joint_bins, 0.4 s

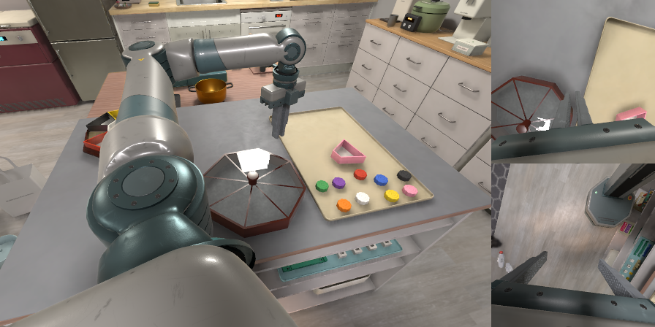R joints -13 124 28 118 -55 85 -141, 438 -394 294, 0 0 -100, 0 100 0, 128. L joints 90 84 -84 109 92 -95 -58, 463 550 97, -1 0 -100, 99 12 -1, 12. Torso joints 646. Base. Head 62 44. Camera 92 73 537, 33 63 -70, 88 -47 0

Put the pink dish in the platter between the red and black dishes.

129 128 127 128 128 127 128 255 133 74 121 84 125 130 115 25 128 128 128 128 128 128
